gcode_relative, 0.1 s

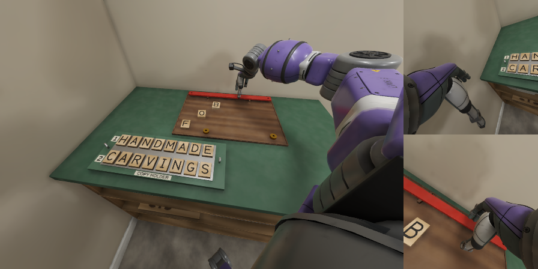R 519 -620 83, 1 1 -100, 66 -75 0, 60, tips 15 9 125, 24 84 126, 6 85 126, -10 40 65. L 443 220 248, 0 0 -100, -100 0 0, 96, tips 15 12 123, 21 -106 124, 4 -106 125, -13 -107 122. Base. Head -40 47. Camera 149 -54 448, 52 -44 -73, -65 -76 0

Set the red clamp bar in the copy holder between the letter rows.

T1 G91 G1 X0.0 Y0.0 Z0.0 A0.0 B0.0 C0.0 S60.8
M100 (base) 11.2 10.4 0.0
